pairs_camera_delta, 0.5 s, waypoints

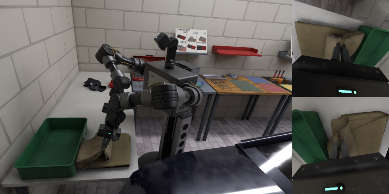R -249 159 1104, -38 84 39, 92 28 28, 8. L -223 261 914, -37 84 39, -92 -28 -28, 6. Base. Camera 1626, 7 -88 -46

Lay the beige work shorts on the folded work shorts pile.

R: position x=+75 y=+56 z=+40 rotation rx=+0.0 ry=+0.0 rz=+0.1 grip=-2 | L: position x=+76 y=+57 z=+40 rotation rx=-0.8 ry=-3.1 rz=+5.9 grip=-2 | base forward=+0 left=+0 turn_left=+0.0
